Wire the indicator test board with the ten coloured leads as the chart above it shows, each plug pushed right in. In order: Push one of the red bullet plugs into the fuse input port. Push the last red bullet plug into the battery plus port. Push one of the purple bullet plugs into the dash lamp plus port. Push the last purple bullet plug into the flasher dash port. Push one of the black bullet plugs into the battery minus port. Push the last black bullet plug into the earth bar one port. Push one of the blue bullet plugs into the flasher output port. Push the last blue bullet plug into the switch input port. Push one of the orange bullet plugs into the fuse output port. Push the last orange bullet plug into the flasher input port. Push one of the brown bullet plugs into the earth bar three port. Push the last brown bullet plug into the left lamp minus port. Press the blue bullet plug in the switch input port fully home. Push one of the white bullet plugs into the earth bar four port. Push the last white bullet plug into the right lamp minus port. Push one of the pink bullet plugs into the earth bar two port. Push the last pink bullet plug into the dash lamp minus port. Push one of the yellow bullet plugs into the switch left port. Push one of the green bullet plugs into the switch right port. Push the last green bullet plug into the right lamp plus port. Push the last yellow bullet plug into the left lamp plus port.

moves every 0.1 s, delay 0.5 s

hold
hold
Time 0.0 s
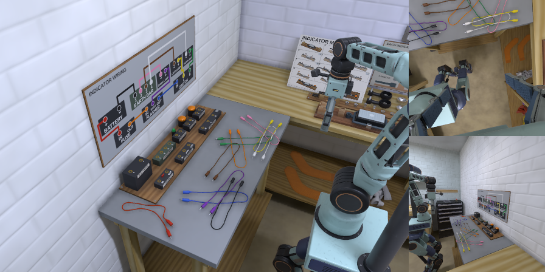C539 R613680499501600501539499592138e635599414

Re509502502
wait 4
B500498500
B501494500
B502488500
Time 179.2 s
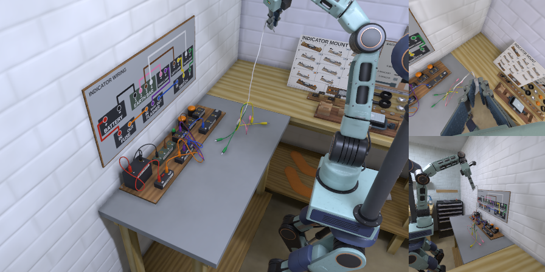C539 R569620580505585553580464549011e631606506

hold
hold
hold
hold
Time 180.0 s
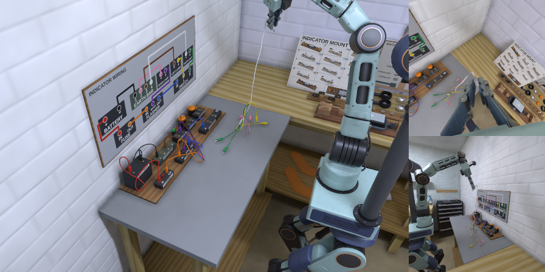C539 R569620580505585553580464549011e631606506

hold
R501493501503502500500
R502485503507504500500
R503481503508505499500
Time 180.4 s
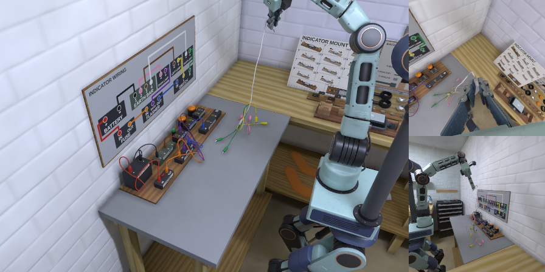C539 R569620580505585553580465549011e631606506

R503482503508505499500
R502483503508505499500
R503483503508505499500
R503483503508505499500
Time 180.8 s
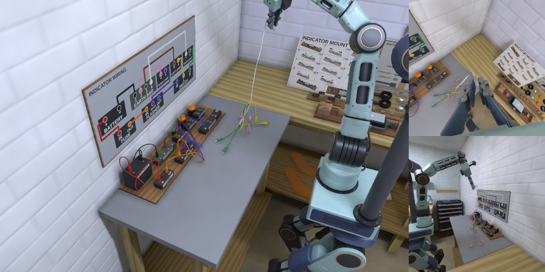C539 R569618581506583555581463546011e630605504

R503482503508505499500
R503482503508505499500
R502483503508505499500
R502483504508505499500
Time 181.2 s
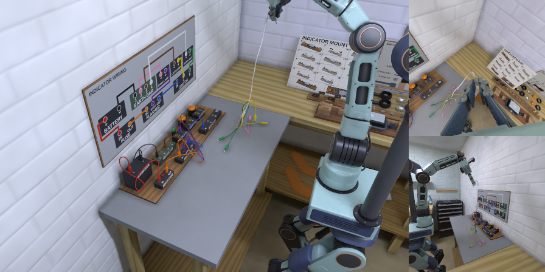C539 R570609582512575565584457534011e627603501

R502483504507505499500
R503483503507505500500
R503482503508505499500
R503482503508505499500
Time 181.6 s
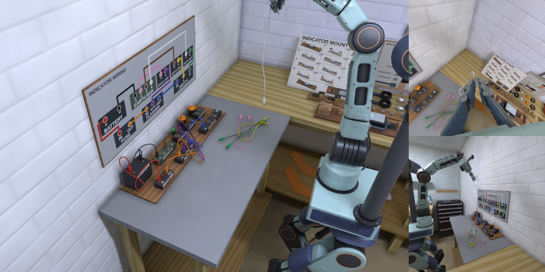C539 R572602583519567572585452522011e624601498

R502483504508505499500
R502484504508505499500
R502484503507505499500
R501490502505503499500
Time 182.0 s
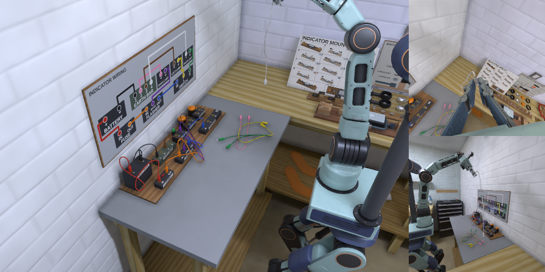C539 R573594585525559577586450510011e621601497

R500497501502501500500
hold
hold
hold
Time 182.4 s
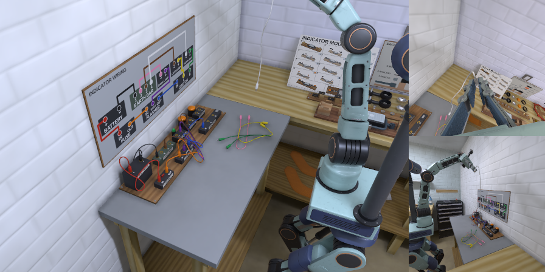C539 R574588586530551581586449500011e617601497

hold
hold
hold
hold
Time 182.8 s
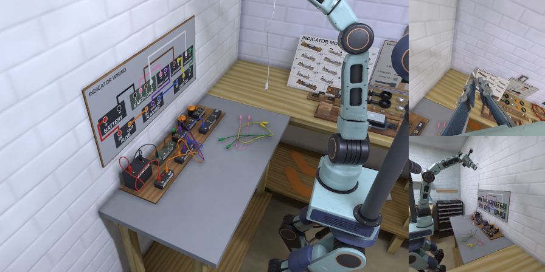C539 R574586587532548582586449497011e617601496

hold
hold
hold
hold
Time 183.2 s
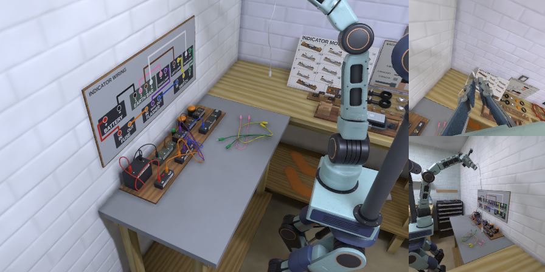C539 R574586587532548582586449497011e617601496

hold
hold
hold
hold
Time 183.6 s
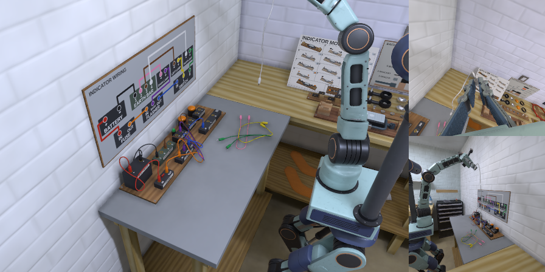C539 R574586587532548582586449497011e617601496

hold
hold
hold
hold
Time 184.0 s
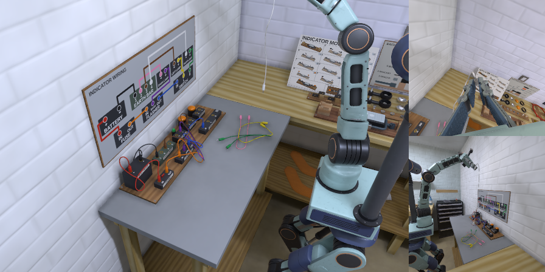C539 R574586587532548582586449497011e617601496

hold
hold
R497500495
R492501488
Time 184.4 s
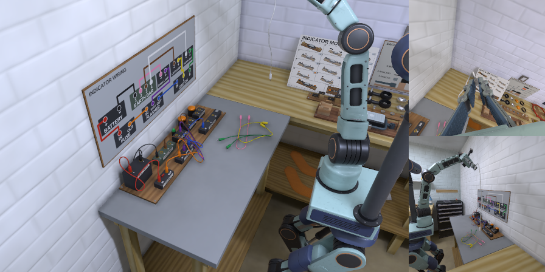C539 R574586587532548582586449497011e617601496

R484506477499498501500
R479511468498497502500
R476515461498496503500
R473518458497495503500
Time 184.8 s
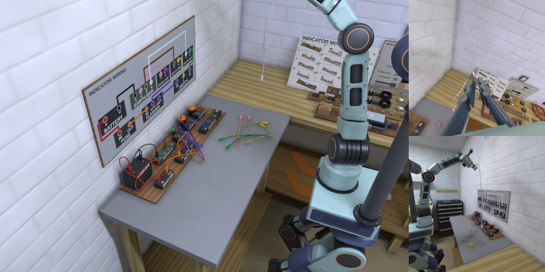C539 R574586587532548581586449497011e617601496

R472520457497494503500e506495480
R473521457497494504500e505496484
R474522458497495504500
R473521458497495503500
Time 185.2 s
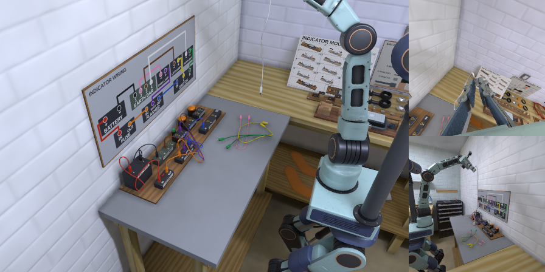C539 R566590576529550582587450500011e618598489

R472522458497495503500
R472522458497494503500
R472521458497494503500
R473520458497495503500e493497486
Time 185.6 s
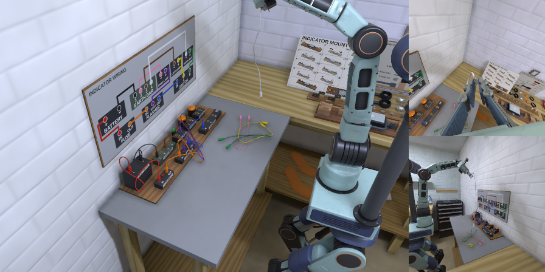C539 R553600555518553583589455510011e620596481

R473521457497495503500e493497481
R473521458497494503500e493498478
R473521458497494504500
R473521457497494504500
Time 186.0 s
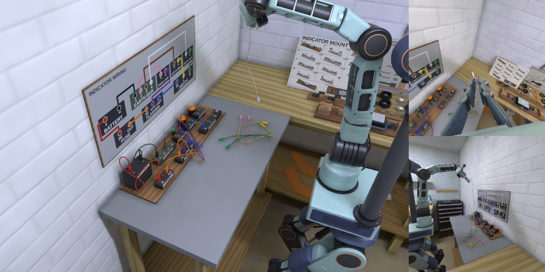C539 R543608539510556582589458517011e619596478

R473520457497494503500
R473520457497494503500e491502459
R473520456498495504500e491504466
R474521459498495504500
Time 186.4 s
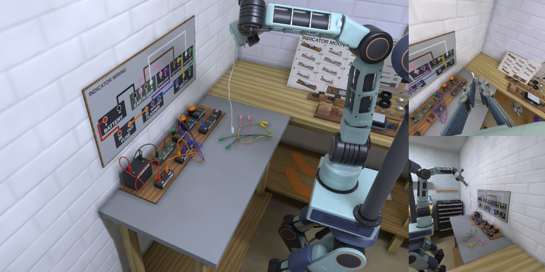C539 R532617520502559580589463526011e616595468

R474521458497494503500
R473523459497494503500
R471529468498494504500
R469534481498494504500
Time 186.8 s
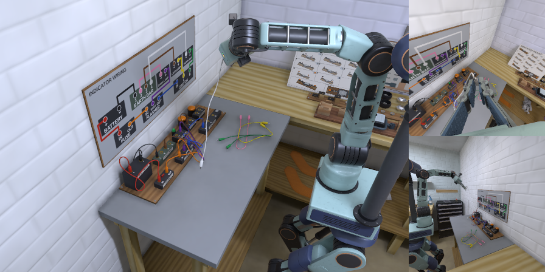C539 R519628499492562578588468534011e612596451

R470538499497494503500
R473541514497494503500
R476541526497494504500
R478539530498494504500
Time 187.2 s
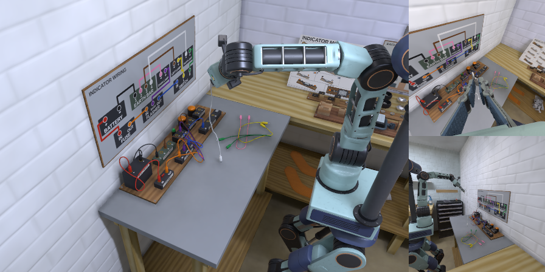C539 R507639482483564575587474542011e607599438

R478538532498493504500
R478539532498493504500
R479539532498494504500
R479538532498494503500e477506509
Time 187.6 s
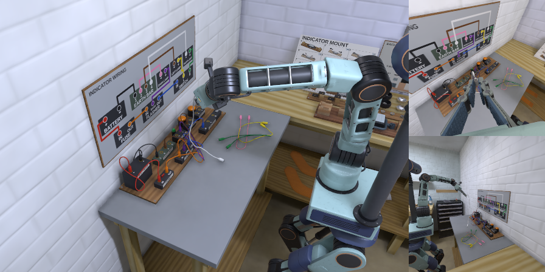C539 R497654485476565572584478549011e601602434

R479538532498494503500e475506513
R479538532498494504500e473508512
R479538532498494504500e471511512
R479538532498494503500e470513517
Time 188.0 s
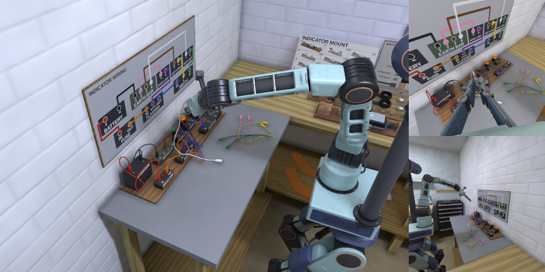C539 R487672498466566567581484557011e593604435

R479540532498494503500e469514521
R480540530498494504500e469516522
R482542527499494504500e469518521
R483545525499493503500e469522519
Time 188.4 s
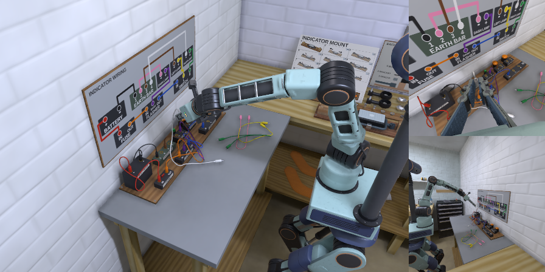C539 R477689511458567562577489563011e580609439

R488542518498493503500
R493535511498494503500
R497524505
R498515503
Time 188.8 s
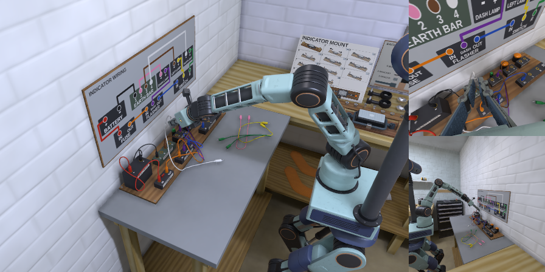C539 R468707524451567556572495569011e566616448

R499507500e494507495
Re497504496
R499500500
hold
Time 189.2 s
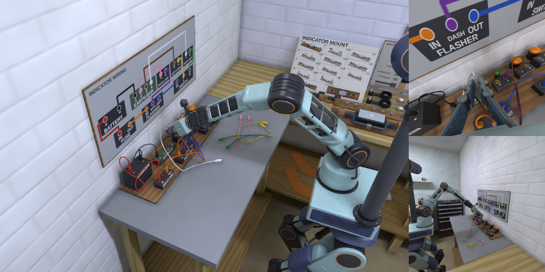C539 R464724530444566550566500575011e556625451

hold
R501504500
R503508499499500499500
R503510499
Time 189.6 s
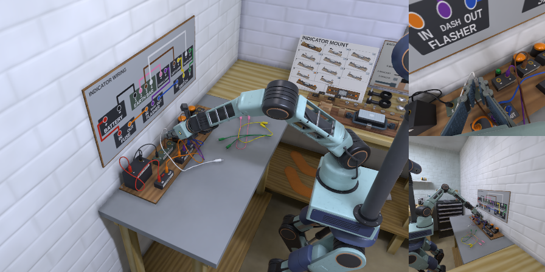C539 R464727531444566550566500575011e555627449

R503509500499500499500
hold
R501502500
hold
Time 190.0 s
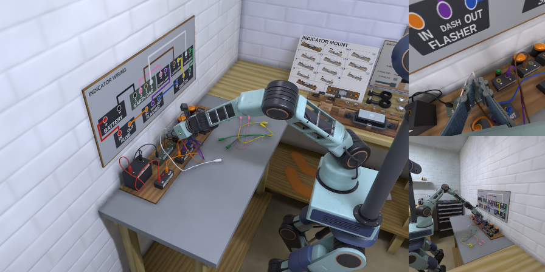C539 R464728531444566550566500575011e554628450

hold
R500501500501500500500e498505492
R500502499502500500500e495510484
R500503498
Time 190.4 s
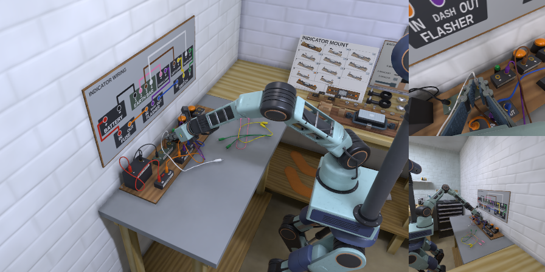C539 R465731531444567549566500575011e553628450

R500505499
R500506500
R500507500e495510492
R500511499499500499500e495511494
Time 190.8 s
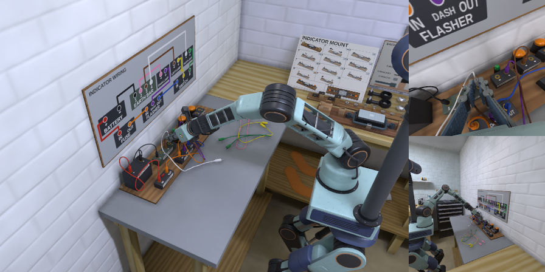C539 R465731531444567550566499575011e553630447

R500516498e494511497
R501518497498500498500e495507502
R502520496497499497500e496504505
R502519496e497502507
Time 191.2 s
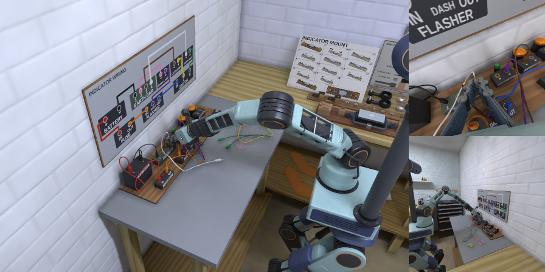C539 R465733531444566550566499575011e551634444

R501518496e499499508
R500509497499500497500
R499500499500500499500
R499498499
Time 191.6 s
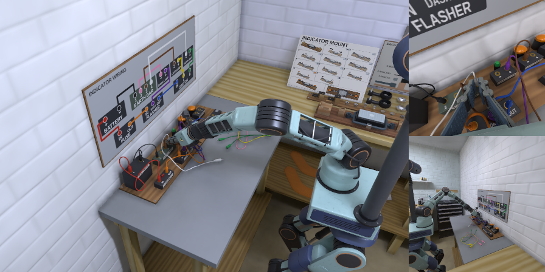C539 R465736531444566550566500575011e549637442

hold
hold
hold
R499499499500499501510
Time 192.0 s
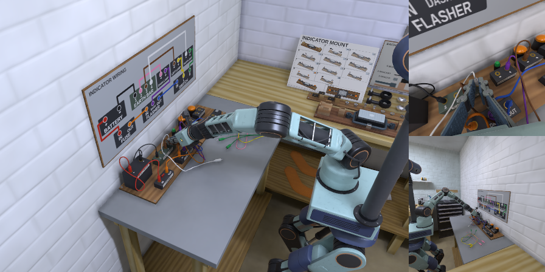C539 R465736531445566551566498575011e549638440

R500499498500499501509
R503496496
R507492494
R513481489
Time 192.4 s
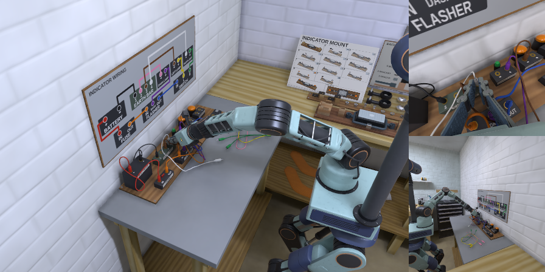C539 R465736531445567550566498575011e550637442

R518471485
R518460485500498500500e535457505
R517455488500496499500e542450518
R517453490500494499500e548449527
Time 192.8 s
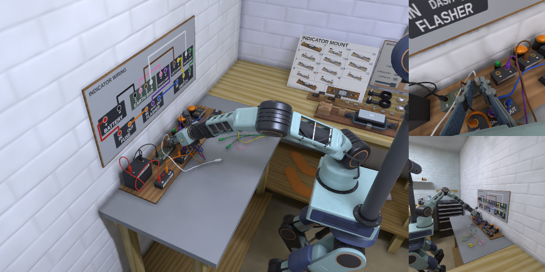C539 R467734529444566550566499575020e551636439

R519454490500494500500e554452534
R525460487500494500500e558459531
R532466483500494500500e560467524
R537472478500494500500e562473517
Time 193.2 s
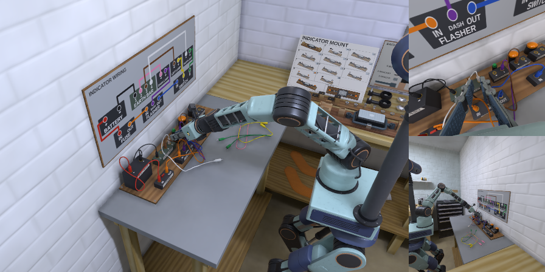C539 R474718523442566548563499578020e565619440

R540478479500494500500e562479519
R537486481499494499500e561484533
R531491485499494499500e555491548
R522495490500495499500e543498545
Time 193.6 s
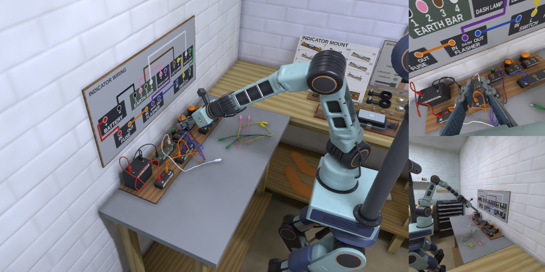C539 R486698516437566542554499584020e589602452

R514497493500497499500e527501531
R506499496
hold
R500500500500500500500
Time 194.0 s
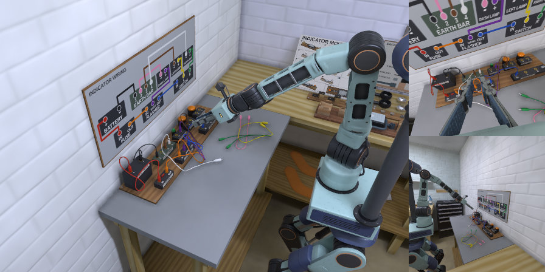C539 R499691509434566536547499588020e615595466

hold
hold
hold
hold
